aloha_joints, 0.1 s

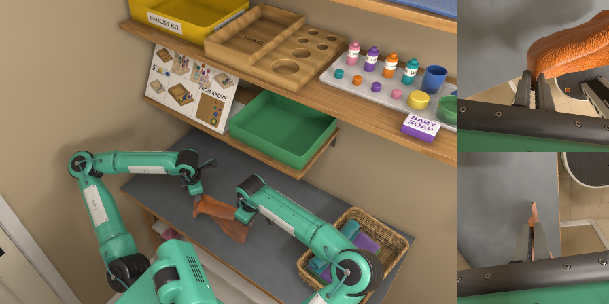R joints 139 16 -104 105 -49 74 -10, 438 40 270, 10 10 -99, -99 -1 -10, 4. L joints 137 61 -110 124 -66 93 -154, 440 281 220, 11 0 -99, -56 -83 -6, 7. Torso joints 491. Base. Camera -167 -389 1362, 54 45 -71, 61 -79 -4
[2.385, 1.067, -1.916, 2.165, -1.144, 1.623, -2.689, 0.07, 2.417, 0.281, -1.819, 1.837, -0.862, 1.296, -0.181, 0.04, 0.491, 0.000, 0.000, 0.000]

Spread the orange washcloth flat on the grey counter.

[2.385, 1.067, -1.916, 2.166, -1.144, 1.623, -2.689, 0.04, 2.418, 0.281, -1.819, 1.838, -0.863, 1.295, -0.180, 0.00, 0.491, 0.000, 0.000, 0.000]
